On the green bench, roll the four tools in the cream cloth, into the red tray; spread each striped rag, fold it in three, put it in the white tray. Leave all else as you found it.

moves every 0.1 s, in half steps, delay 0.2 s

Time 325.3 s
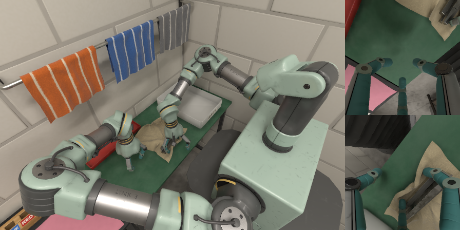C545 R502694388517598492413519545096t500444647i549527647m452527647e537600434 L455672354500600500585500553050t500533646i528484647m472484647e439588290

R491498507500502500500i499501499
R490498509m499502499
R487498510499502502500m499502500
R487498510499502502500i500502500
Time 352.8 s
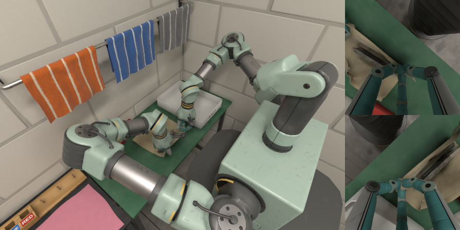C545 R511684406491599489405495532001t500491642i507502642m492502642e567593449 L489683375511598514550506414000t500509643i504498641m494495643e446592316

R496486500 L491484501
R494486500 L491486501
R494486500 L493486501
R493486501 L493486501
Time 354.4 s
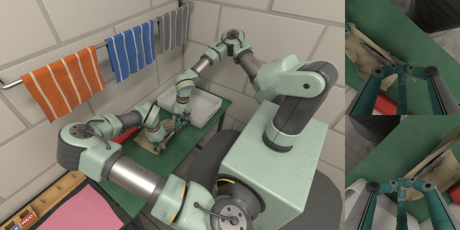C545 R505678408491599489405495531001t500491642i507502642m492502642e565590448 L483676377511598513550506414000t500509643i504498641m494495643e445588313

hold
hold
hold
hold
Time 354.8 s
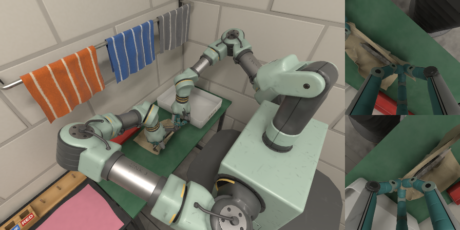C545 R505677409491599489405495531001t500491642i507502642m492502642e565589447 L482676378511598513550506414000t500509643i504498641m494495643e445588313

hold
hold
hold
hold
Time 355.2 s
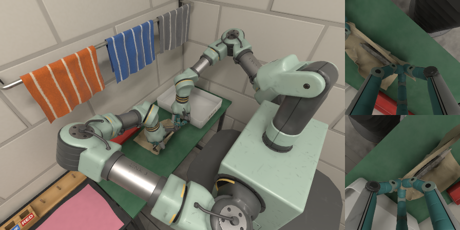C545 R505677408491599489405494531001t500491642i507502642m492502642e565589447 L482676378511598513550506414000t500509643i504498641m494495643e445588313

hold
hold
hold
hold
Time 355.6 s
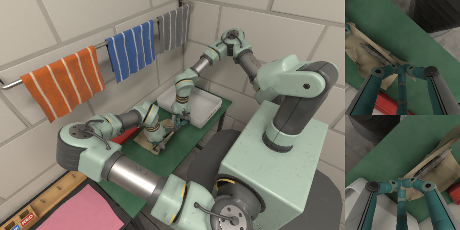C545 R505677408491599489405495531001t500491642i507502642m492502642e565589448 L482676378511598513550506414000t500509643i504498641m494495643e445588313

hold
hold
hold
R504500495501502498500 L504500495
R508504492 L508504492
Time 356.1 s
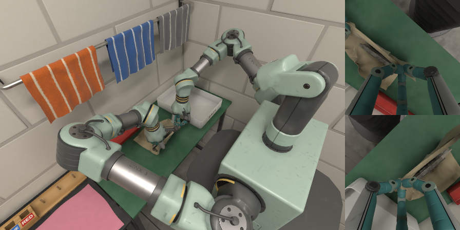C545 R505677408491599489405495531001t500491642i507502642m492502642e565589447 L482676378511598513550506414000t500509643i504498641m494495643e445588313

R514510487501502498500 L514510487502502501500
R518512484501504498500 L518514484502504501500
R521516481501504498500 L521518481502506501500
R522520479502506496500 L522520479502506501500
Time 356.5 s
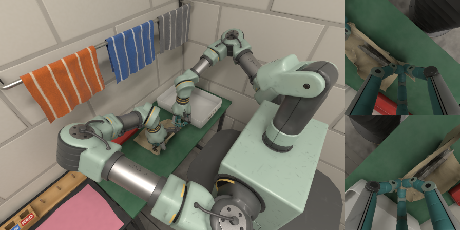C545 R506679407492599490406495533001t500491642i507502642m492502642e565590448 L484678376511598514549507413000t500509643i504498641m494495643e445589313

R522522479502506496500 L522524479502506501500
R520524478503506497500 L520526478502506501500
R519524480503506497500 L520526478502506501500
R519524480503506497500 L519526480502508501500
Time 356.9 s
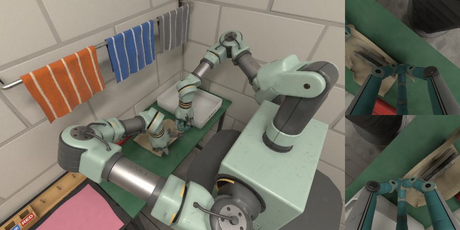C545 R510683404493599491407497536001t500491642i507502642m492502642e563592448 L487682373511598514546508412000t500509643i504498641m494495643e445592314

R519524480502508496500 L519526480504510502500
R517526479503508497500 L519528482504512502500
R517528481503510497500 L519528482504514502500
R514528482503510497500 L516528483504514502500
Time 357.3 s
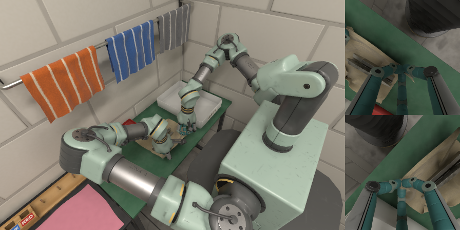C545 R513689400495600493409498541001t500491642i507502642m492502642e561595447 L491688370511598516540510409000t500509643i504498641m494495643e444595314

R513526484503510497500 L516528483502514501500
R513524484503508497500 L513526484502514501500
R510518487503508497500 L512522488502510501500
R508514490 L508516490502508501500
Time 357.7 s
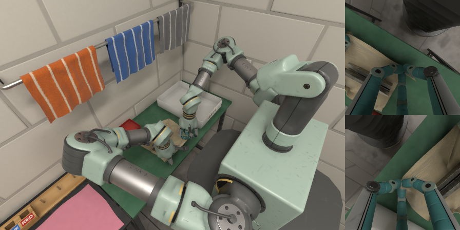C545 R515693398496600495411499546001t500491642i507502642m492502642e558598446 L493693368512598516532511406000t500509643i504498641m494495643e444598315

R505508493
hold
hold
L502498496
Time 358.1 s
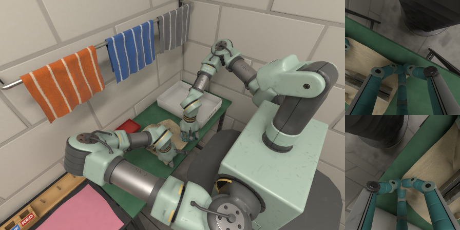C545 R516695397497600496412499547001t500491642i507502642m492502642e556600446 L494695367512598516530512405000t500509643i504498641m494495643e444600316

hold
Rt500521486i472486476
Rt500514492i479490485m521490486
Rt500499500i497500499m504500499
Rt500489504i510508504m491508504
Rt500487504i513509505m488509505
Rt500488504i514510505m487510505
Rt500495501i507505502m493504502
Ri501501500m498501500
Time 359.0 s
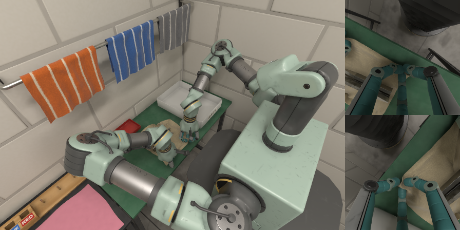C545 R516695397497600496412499547021t500480646i516509646m484509646e556600446 L494695367512598516530512405000t500509643i504498641m494495643e444600316

Rt500497500i502501500m498501500
Rt500497500i502501500
hold
hold
Rt500497500i503502500m497502500
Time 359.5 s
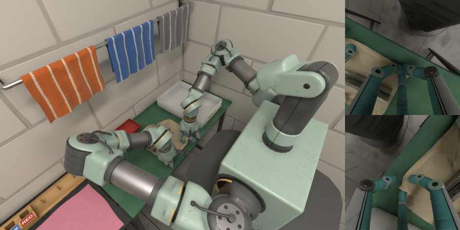C545 R516695397497600496412499547034t500474647i522513647m479512647e556600446 L494695367512598516530512405000t500509643i504498641m494495643e444600316

Rt500496500i504502500m496503500
hold
hold
hold
hold
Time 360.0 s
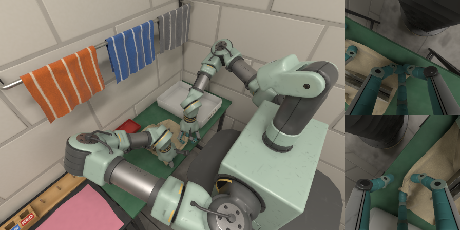C545 R516695397497600496412499547043t500470647i526515647m475515647e556600446 L494695367512598516530512405000t500509643i504498641m494495643e444600316

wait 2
R501490498t500497500i503502500m497501500
R501480498
R501468498t500497500
R501462498t500497500i502501500m497502500
R501462498501502498500t500489500i509505500m491505500
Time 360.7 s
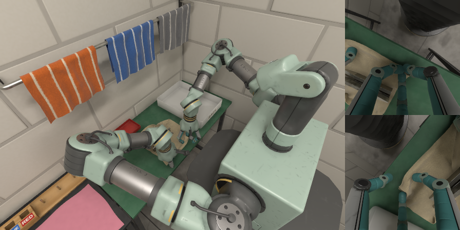C545 R516692397497600496412499547049t500467647i528516647m472516647e557598446 L494695367512598516530512405000t500509643i504498641m494495643e444600316

R498466499t500485500i513507500m487508500
R488470502503502497500
R475476507503502497500i507504499
R462480512505504498500e475480483
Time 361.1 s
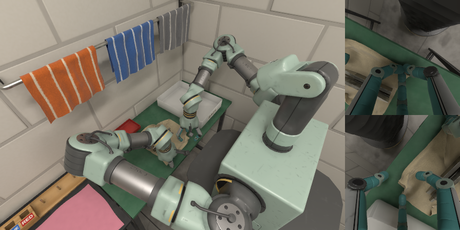C545 R515687398498600496412500548074t500454647i539522647m462522647e558594446 L494695367512598516530512405000t500509643i504498641m494495643e444600316

R453484515503504497500
R448488515503504497500
R446490514503502497500t500496500i503502500m496502500
R449492513503502499500i504502500
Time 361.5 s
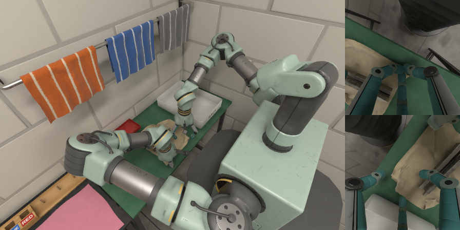C545 R508684400500600498413500550079t500452647i541524646m459524647e553591443 L494695367512598516530512405000t500509643i504498641m494495643e444600316

R453496513503504499500
R456498512
R456500507502504501500
R454500507502504501500
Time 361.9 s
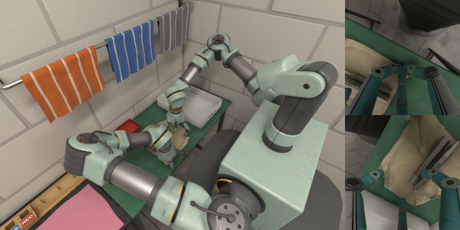C545 R498684403501600500414501552087t500448647i545525646m455526647e548591440 L494695367512598516530512405000t500509643i504498641m494495643e444600316

R455502505500506500500
R457504504
R462504503499504502500
R469504502
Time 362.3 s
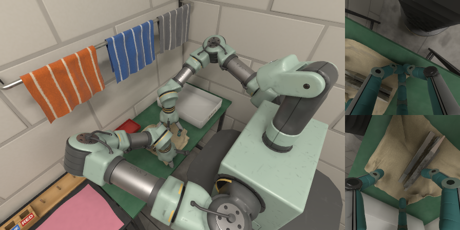C545 R491685404501600500416501554087t500448647i545526646m455526647e544593438 L494695367512598516530512405000t500509643i504498641m494495643e444600316

R478502501
R487502499502502501500
hold
hold
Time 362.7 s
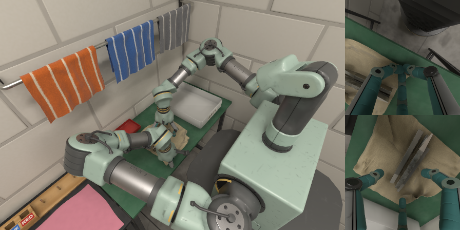C545 R486686405500600500416500555087t500448647i545526646m455526647e541594436 L494695367512598516530512405000t500509643i504498641m494495643e444600316

R503498499500500500500
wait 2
Rt500504500i496498500m503498500
R500500496t500505500i495498500m504498500
R496502494t500505500
R494506493i496498500m504498500
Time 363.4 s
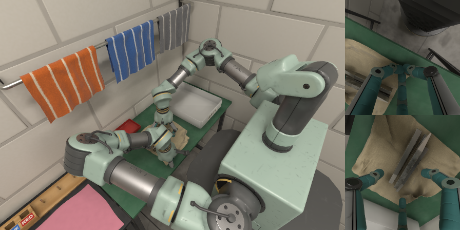C545 R486686405500600500417500555085t500450647i544525646m456525647e541594436 L494695367512598516530512405000t500509643i504498641m494495643e444600316

R494508493500498500500t500510498i488493498m512493497
R494510493t500503500i496498500m504498500
R493510495t500499500i502501500m499501500
R495510496i506503501
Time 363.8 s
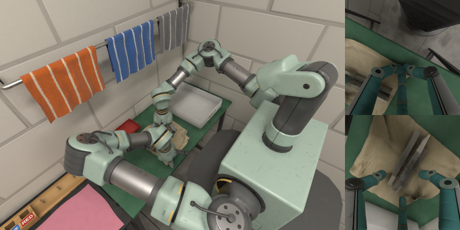C545 R485688404501600500416500555064t500459646i534520646m466520646e539596435 L494695367512598516530512405000t500509643i504498641m494495643e444600316

R496510494499498502500m496502500
R498510495
R498510495
R499510497
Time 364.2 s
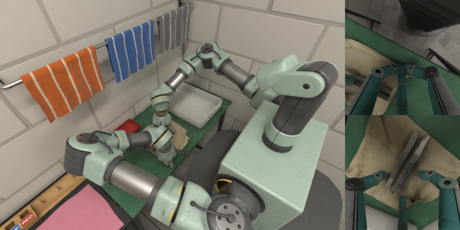C545 R484690403500600500416500554075t500455646i539523646m461523647e538597435 L494695367512598516530512405000t500509643i504498641m494495643e444600316

R501512498
R501512498
R501512498
R501512498500498500500
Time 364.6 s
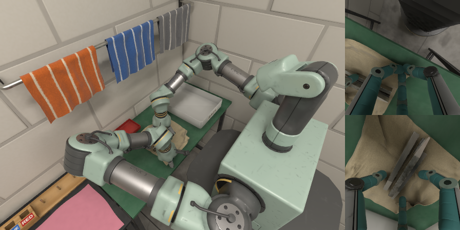C545 R484692403500600500416500554076t500454646i540523646m460523646e537599434 L494695367512598516530512405000t500509643i504498641m494495643e444600316

R501512498
R501510498
R501510498
R503506499
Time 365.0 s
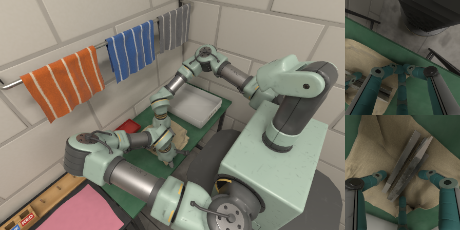C545 R483694403500600500415500553076t500454646i540523646m460523646e537601434 L494695367512598516530512405000t500509643i504498641m494495643e444600316

hold
R503500499
hold
hold
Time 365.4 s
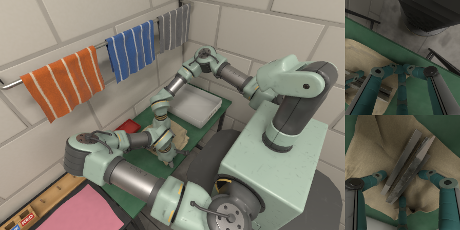C545 R483696403500600500415500553076t500454646i540523646m460523646e537602434 L494695367512598516530512405000t500509643i504498641m494495643e444600316

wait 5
R504496500t500501500i499500500m501499500
Rt500505499i493496499m506496499
Rt500501500i499500500m501500500
R503498499t500506499i492495499m508496499
Rt500500501i499500500m500500501
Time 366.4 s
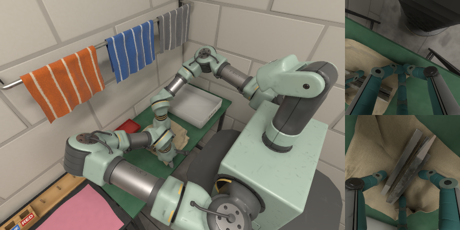C545 R484696403500600500415500553071t500457646i538522646m463521646e537602434 L494695367512598516530512405000t500509643i504498641m494495643e444600316

Rt500504500i494496500m506496500
Rt500502501i498499501m500499501
Rt500506499i493495499m508495498
Rt500512497i485491496m515491496
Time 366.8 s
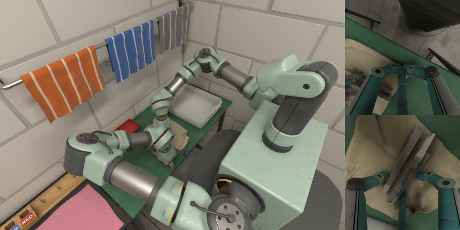C545 R484696403500600500415500553064t500459646i535521646m466520646e537602434 L494695367512598516530512405000t500509643i504498641m494495643e444600316

Rt500519494i476486491m523487491
Rt500515497i484490495m516490495
Rt500515496i487491495m512491495
Rt500499501i507500504m493500504
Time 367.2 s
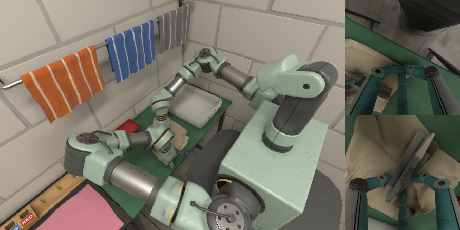C545 R484696403500600499415500553041t500465645i521515643m480515643e537602434 L494695367512598516530512405000t500509643i504498641m494495643e444600316

Rt500504500i501497502m498497502
Rt500508498i496494499m503494499
Rt500505500i507500502m492501502
Rt500505500i509501502m490501502
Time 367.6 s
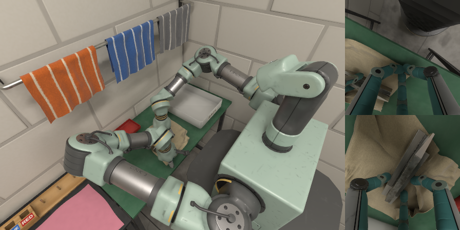C545 R484696403500600500415500553043t500464647i521516645m479515645e537602434 L494695367512598516530512405000t500509643i504498641m494495643e444600316

Rt500506500i511501502m489501502
Ri508500501m492500501
Rt500506499i506499500m495499500
Ri503498500
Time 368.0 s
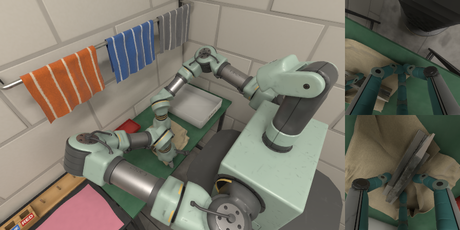C545 R484696403500600499415500553051t500466647i528518647m472518647e537602434 L494695367512598516530512405000t500509643i504498641m494495643e444600316

Rt500506499i502497500m498497500
Ri500497500m499497500
Rt500504499i501499500m503496500
Rt500507498i495497498m506496498
Rt500514496i485491495m515491495
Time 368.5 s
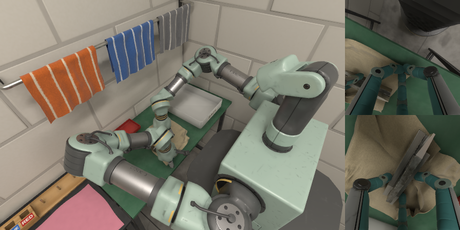C545 R484696403500600499415500553054t500467647i531518647m469518647e537602434 L494695367512598516530512405000t500509643i504498641m494495643e444600316

Rt500521492i476486490m524486489
Rt500524490i474484488m525484487
R501498498t500524491i480485490m519485490
Rt500502500i507500504m490498504
Rt500503500i515499505m484499506
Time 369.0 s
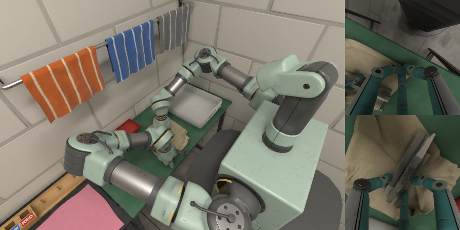C545 R484696403500600499415500553036t500468647i516517643m485517642e537602434 L494695367512598516530512405000t500509643i504498641m494495643e444600316

Ri518499506m481499507
Rt500506499i515498504m486500504
Ri511498502m490497501
Rt500507498i509497501m494496500
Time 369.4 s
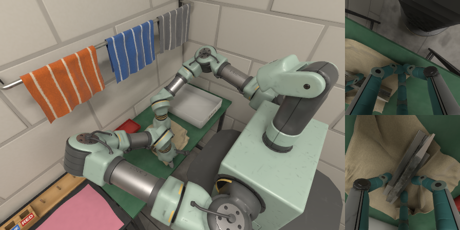C545 R484696403500600500415500553048t500466648i524517647m473518648e537602434 L494695367512598516530512405000t500509643i504498641m494495643e444600316

Rt500508498m497495500
Ri506496500m499495499
Rt500509498m501494499
R503496499t500509497i504495499m502493498
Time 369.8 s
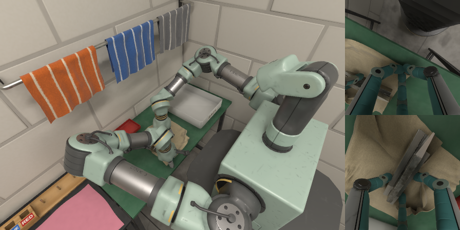C545 R484696403500600499415500553053t500467647i530517647m469518648e537602434 L494695367512598516530512405000t500509643i504498641m494495643e444600316

R503494499t500510497i503495500m503493499 L502498496
R504492502i502495500m504492499
R506490502t500511497i501494500m505492498 L500498496
R507490505502502501500i500494499
R508492508502504501500t500512496i499494498m506491497 L500496496
R510492508i497493498m506490497 L500496496
R510494508500504500500t500513496m507490497 L498498495
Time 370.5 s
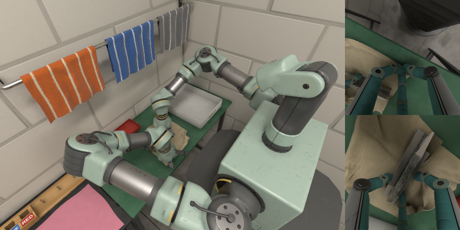C545 R484695404500600500415500553053t500467647i531517648m470518648e538601435 L493695366512598516530512405000t500509643i504498641m494495643e444600315

R511494509500504500500i496493498m508489496
R511494511500504500500t500514495i495493498 L500498496
R512494512t500515495i494493498m509488496 L500498496
R512494512500504500500i494492498m509488496 L500498496
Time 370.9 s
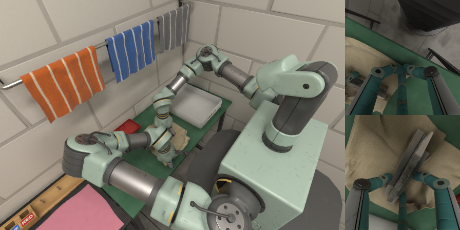C545 R486695406500600500417500555052t500467647i530516647m471518647e539601436 L493695366512598516530512405000t500509643i504498641m494495643e443600314

R512494512t500516495i493492498m509488496 L498498495
R512494512m510487495
R511494509500502500500t500517494i493492497
R508494506t500518494i492491497m510487495
